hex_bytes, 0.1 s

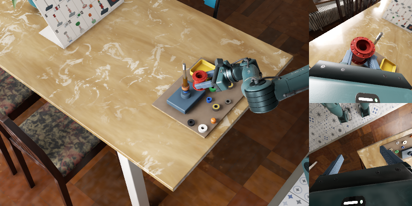R 507 1209 1312, 0 100 0, -80 0 -61, 110. L 44 1371 1196, -84 49 22, 26 0 97, 38. Camera 1573, -7 78 63, 100 9 0

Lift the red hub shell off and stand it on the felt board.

80080080080080080000070A7F687D800800800FEF
